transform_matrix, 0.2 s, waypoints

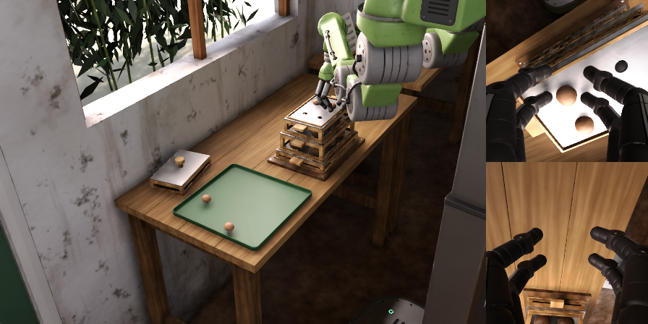R 550 -533 131, 0 0 -100, -96 -27 0, 54, tips 18 -35 147, 18 35 146, -18 35 147, -18 -35 146. L 461 -183 178, -11 5 -99, 39 92 0, 35, tips 18 26 147, 18 -25 147, -18 -26 147, -18 26 147. Base. Camera -416 1125 960, 60 -59 -54, -73 -69 -5
right matrix: 0.273 -0.962 0.003 0.550 -0.962 -0.273 0.002 -0.533 -0.002 -0.003 -1.000 0.131; gripper: 0.054; thumb: 0.018 -0.035 0.147; index: 0.018 0.035 0.146; middle: -0.018 0.035 0.147; ring: -0.018 -0.035 0.146
left matrix: -0.912 0.394 -0.114 0.461 0.391 0.919 0.050 -0.183 0.124 0.001 -0.992 0.178; gripper: 0.035; thumb: 0.018 0.026 0.147; index: 0.018 -0.025 0.147; middle: -0.018 -0.026 0.147; ring: -0.018 0.026 0.147
base: 0.000 0.000 0.000

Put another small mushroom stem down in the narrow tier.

right matrix: 0.274 -0.962 0.001 0.549 -0.962 -0.274 -0.015 -0.533 0.015 0.003 -1.000 0.130; thumb: 0.018 -0.035 0.146; middle: -0.018 0.035 0.146
left matrix: -0.915 0.388 -0.111 0.461 0.385 0.922 0.049 -0.183 0.122 0.002 -0.993 0.178; gripper: 0.038; thumb: 0.018 0.027 0.147; index: 0.018 -0.027 0.147; middle: -0.018 -0.028 0.147; ring: -0.018 0.027 0.147
